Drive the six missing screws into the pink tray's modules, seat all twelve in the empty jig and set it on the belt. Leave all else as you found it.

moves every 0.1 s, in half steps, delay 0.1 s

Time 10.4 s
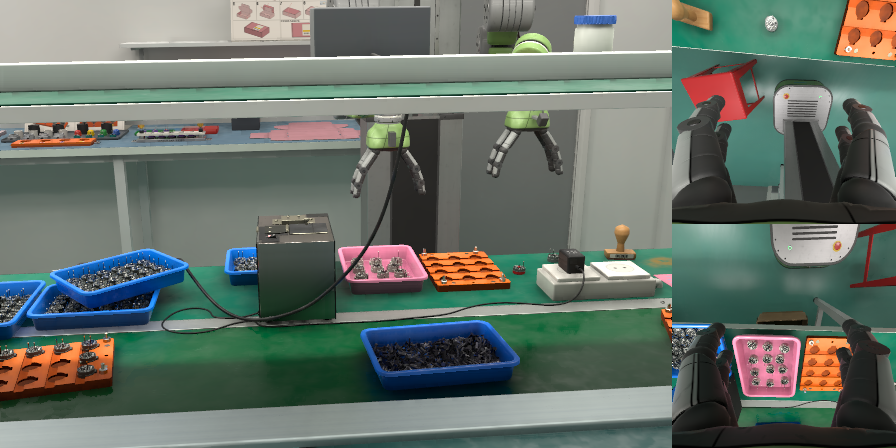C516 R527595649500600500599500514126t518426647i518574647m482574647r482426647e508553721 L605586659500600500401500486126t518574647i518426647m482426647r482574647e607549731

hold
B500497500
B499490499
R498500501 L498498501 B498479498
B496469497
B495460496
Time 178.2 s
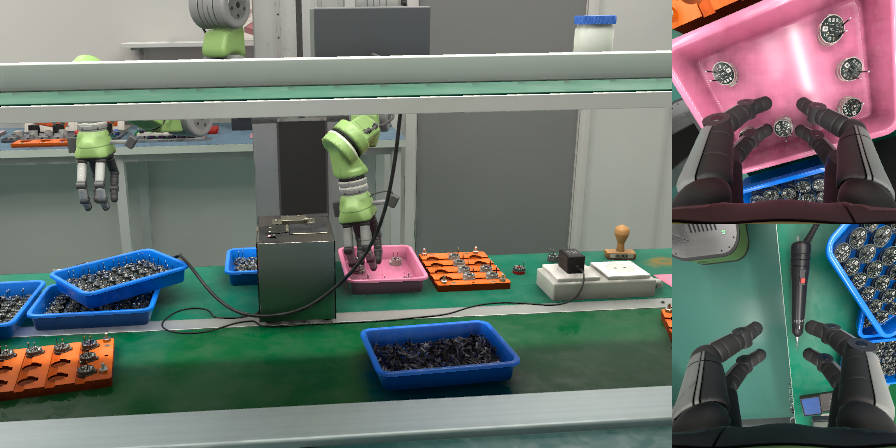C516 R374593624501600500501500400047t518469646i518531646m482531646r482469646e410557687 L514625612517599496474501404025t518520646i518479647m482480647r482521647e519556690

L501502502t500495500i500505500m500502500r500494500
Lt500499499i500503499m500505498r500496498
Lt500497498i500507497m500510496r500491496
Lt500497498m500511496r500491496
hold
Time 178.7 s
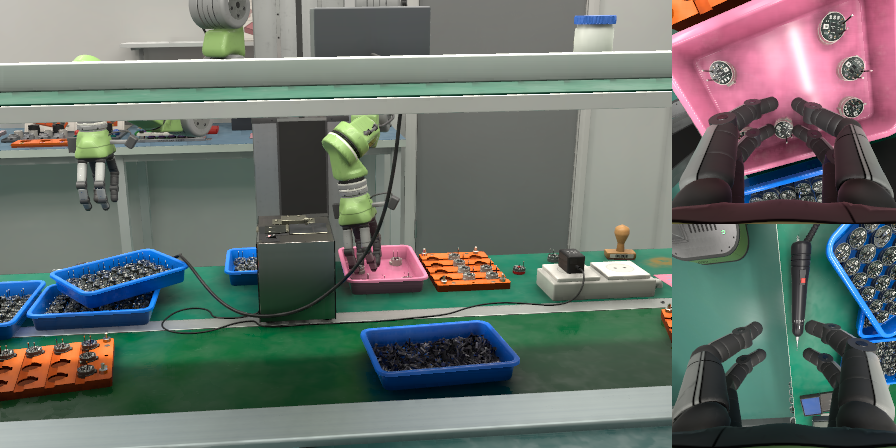C516 R374593625501600500501500400047t518469646i518531646m482531646r482469646e410557687 L514626612517599496474500403012t518515645i518487645m482482647r482518647e519557690

L503496503
L503480503
L503460501
L507450501500494500500
L517450504500484500500
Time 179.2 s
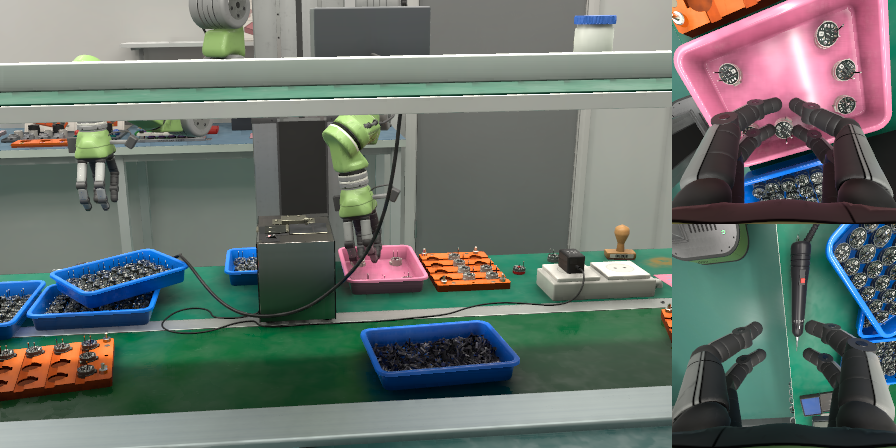C516 R374593624501600500501500400047t518469646i518531646m482531646r482469646e410557687 L514620612517599496474500403007t518513644i518490644m482482647r482518646e520556690

L532468508500468500500
L548488510500450500500
L566498513500432500500
L579500517500418500500
L584500519502408499500
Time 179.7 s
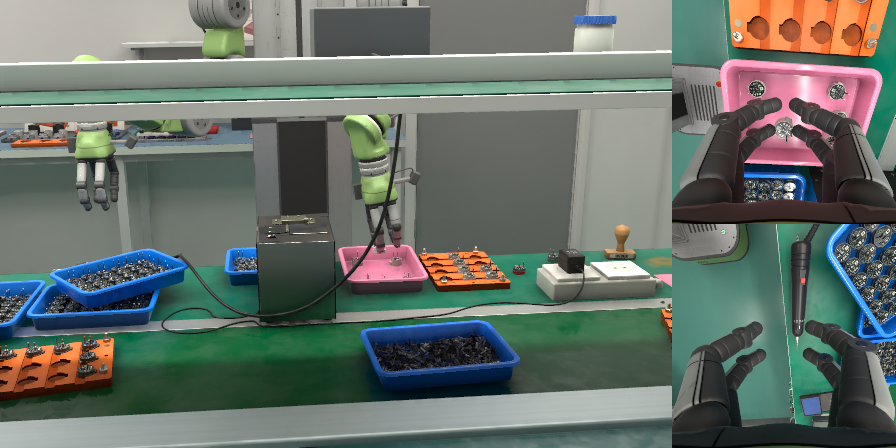C516 R374593624502600500501500400047t518469646i518531646m482531646r482469646e410557687 L527615615516599503520500402007t518513644i518490644m482482647r482518646e523554690

L586498518502402499500
L586498518500402500500
L585498516499402498500
L583500513502402499500
L581500512502404499500
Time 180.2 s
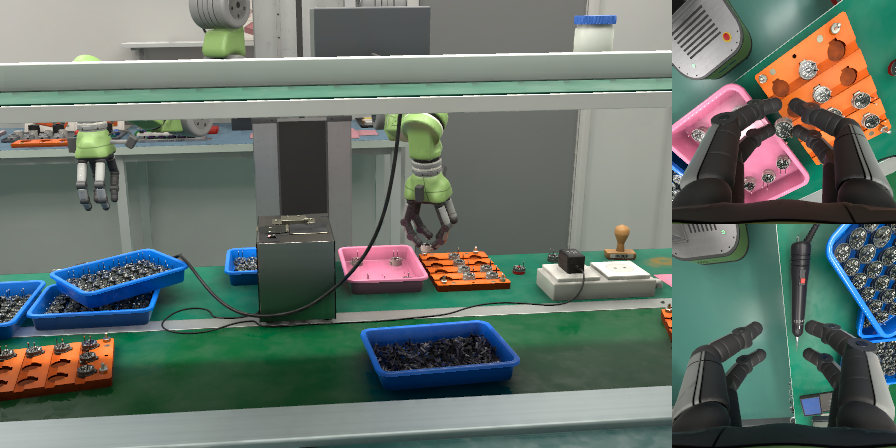C516 R374593624502600500501500400047t518469646i518531646m482531646r482469646e410557687 L550615619507599515591500458007t518513644i518490644m482482647r482518646e532555687

L578498511499406498500
L573498508499410498500
L561498505500424500500
L549500503500442500500
L534512503500462500500
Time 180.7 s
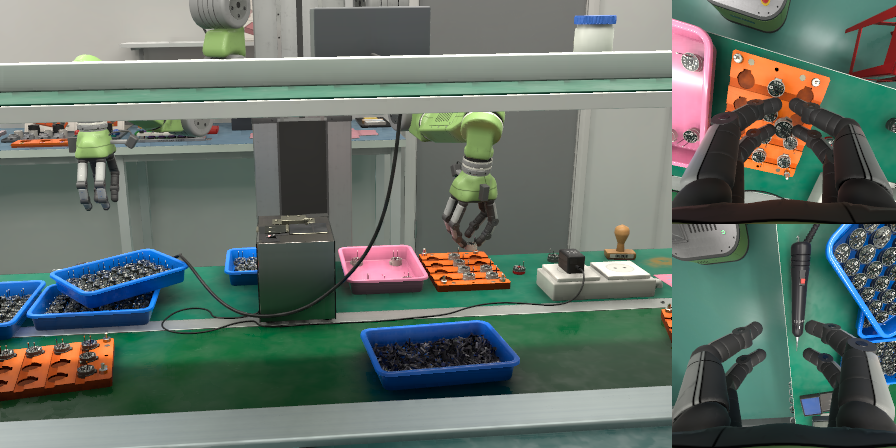C516 R375593625501600500501500400047t518469646i518531646m482531646r482469646e410557687 L568615621493598516593501537007t518513644i518490644m482482647r482518646e543555683

L519526503499476498500
L507530501
L501526502500498500500
L499514503
hold
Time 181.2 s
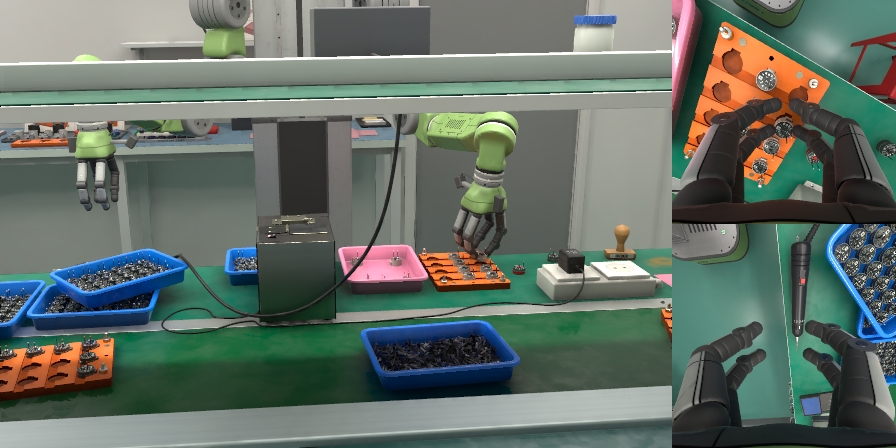C516 R374593624501600500501500400047t518469646i518531646m482531646r482469646e410557687 L572621621491598515586500551007t518513644i518490644m482482647r482518646e546557682

hold
L501498502
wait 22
L501502502498496501500
L501504502496494502500
L499504503
